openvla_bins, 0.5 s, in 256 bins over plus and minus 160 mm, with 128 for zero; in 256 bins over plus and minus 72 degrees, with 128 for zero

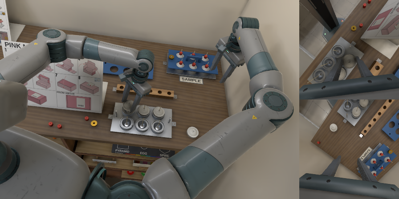R 309 -115 982, -11 53 84, -44 -78 44, 67. L -97 21 1010, -31 65 69, -66 -67 34, 54. Base. Camera 950, 12 -54 -84

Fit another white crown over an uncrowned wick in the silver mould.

128 128 128 128 128 128 133 125 138 144 129 128 128 89 128 128 128
